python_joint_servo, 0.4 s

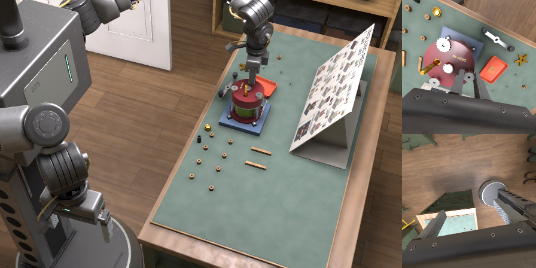R joints 158 37 -141 107 -78 46 -135, 440 -371 458, 0 0 -100, -99 -10 0, 110. L joints 109 50 -129 78 -68 17 -53, 550 505 161, 0 0 -100, -17 98 0, 22. Torso joints 847. Base. Camera 868 -813 1418, -23 61 -76, 93 37 2
right.servo_j([2.759, 0.654, -2.455, 1.869, -1.353, 0.807, -2.357])
right.gripper.move(0.110)
left.servo_j([1.896, 0.877, -2.248, 1.363, -1.195, 0.288, -0.926])
left.gripper.move(0.022)
torso.move(0.847)
base.move(0.000, 0.000, 0.000)

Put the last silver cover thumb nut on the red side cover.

right.servo_j([2.758, 0.654, -2.456, 1.867, -1.353, 0.808, -2.359])
left.servo_j([1.913, 0.864, -2.289, 1.364, -1.168, 0.308, -1.873])
left.gripper.move(0.013)
